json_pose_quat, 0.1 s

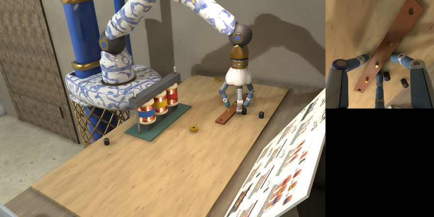R 577 137 26, 0 0 -100, 99 14 0, 57, tips 0 -37 146, 32 18 146, -32 18 146. Base. Camera 1045 -654 498, -66 60 -46, 70 71 -9
{"arm": {"position": [0.577, 0.137, 0.026], "rotation": [0.002, 0.656, 0.755, 0.001], "gripper": 0.057, "thumb": [0.000, -0.037, 0.146], "index": [0.032, 0.018, 0.146], "middle": [-0.032, 0.018, 0.146]}, "base": [0.000, 0.000, 0.000]}

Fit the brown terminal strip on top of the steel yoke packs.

{"arm": {"position": [0.577, 0.138, 0.024], "rotation": [-0.001, 0.656, 0.755, -0.001], "gripper": 0.037, "thumb": [0.000, -0.025, 0.146], "index": [0.023, 0.013, 0.146], "middle": [-0.022, 0.013, 0.146]}}
